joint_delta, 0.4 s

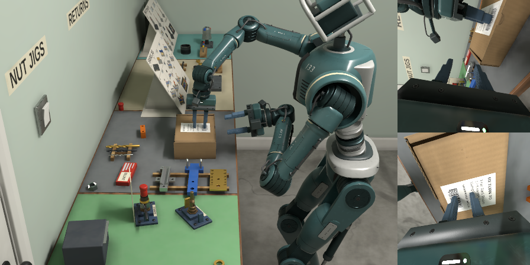R joints 105 16 -119 84 -75 66 -35, 511 -62 84, 7 1 -100, 99 12 7, 28. L joints 33 14 -84 128 -49 -109 -20, 390 31 139, 98 12 -17, -17 -2 -98, 50. Torso joints 416. Base. Camera 265 1689 985, 13 -88 -47, -99 -13 -2

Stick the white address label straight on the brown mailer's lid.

R549533537489564596446522 L500500500500501500500500 B500500500
